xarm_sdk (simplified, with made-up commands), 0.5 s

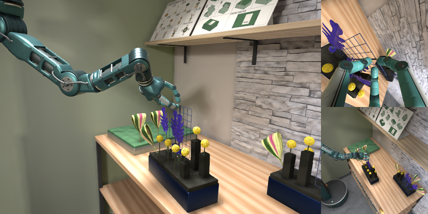R 617 -358 321, 81 -12 -57, 20 -86 47, 16, tips 0 -16 153, 14 8 153, -14 8 153. Base. Camera 111 -1055 489, 52 83 -21, 85 -53 1
arm.set_servo_cartesian([616.7, -357.5, 320.9, 140.4, -41.9, 42.3])
arm.set_gripper_position(90)
arm.move_thumb(0.0, -16.1, 152.8)
arm.move_index(13.7, 7.9, 152.8)
arm.move_middle(-14.2, 8.2, 152.6)
base.move(0.0, 0.0, 0.0)

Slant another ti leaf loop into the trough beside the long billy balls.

arm.set_servo_cartesian([622.4, -351.5, 344.8, 136.8, -41.6, 46.2])
arm.set_gripper_position(253)
arm.move_thumb(0.0, -31.9, 152.4)
arm.move_index(27.6, 16.4, 152.7)
arm.move_middle(-27.8, 16.5, 152.5)
base.move(0.2, 0.0, 0.0)
